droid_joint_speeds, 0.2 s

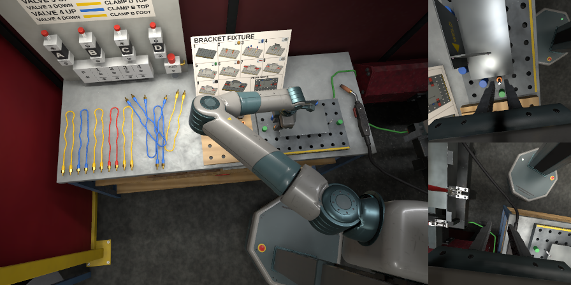R joints 83 43 -93 125 -99 87 -118, 486 -182 161, 0 0 -100, -34 94 0, 46. L joints 76 66 -102 124 -110 73 -9, 449 351 65, 0 0 -100, -95 -32 0, 27. Torso joints 790. Base. Camera -40 532 1199, 29 6 -96, 24 -97 2

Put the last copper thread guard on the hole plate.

[0.00, 0.00, 0.00, 0.00, 0.00, 0.00, 0.00, 0.64, 0.13, 0.21, 0.03, 0.02, 0.14, 0.09, -0.72, 0.77, 0.000, 0.000, 0.000, 0.00]
